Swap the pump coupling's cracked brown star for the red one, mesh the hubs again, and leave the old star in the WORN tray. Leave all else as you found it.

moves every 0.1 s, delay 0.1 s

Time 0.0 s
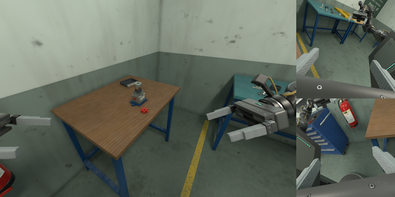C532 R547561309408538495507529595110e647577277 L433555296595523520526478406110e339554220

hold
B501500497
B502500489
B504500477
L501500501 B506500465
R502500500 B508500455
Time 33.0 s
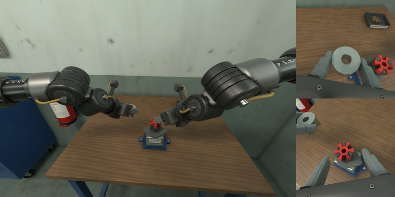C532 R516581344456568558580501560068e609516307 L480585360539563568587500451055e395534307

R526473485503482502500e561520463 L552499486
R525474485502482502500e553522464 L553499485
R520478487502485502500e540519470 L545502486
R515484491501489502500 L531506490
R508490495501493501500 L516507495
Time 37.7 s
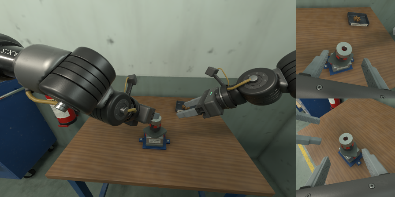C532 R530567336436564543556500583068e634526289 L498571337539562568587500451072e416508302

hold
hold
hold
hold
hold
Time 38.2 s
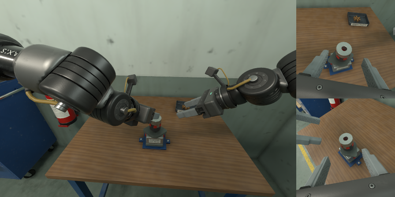C532 R530567336436564543556500583068e634526289 L498571337539562568587500451072e416508302

done
